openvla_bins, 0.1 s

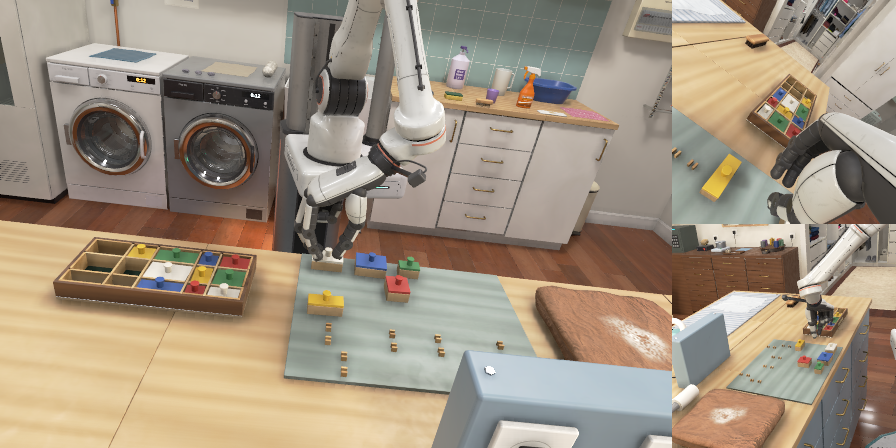R -16 50 916, -13 88 47, -99 -10 -8, 17, tips 21 48 176, 34 86 178, 9 85 178, -14 57 94, -30 55 85. Base. Camera 579, 12 -87 -48

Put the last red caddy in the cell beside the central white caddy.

148 131 128 127 129 128 30 128 128 128 128 128 128 128 128 128 128 128 128 128 128 128 128 128 128
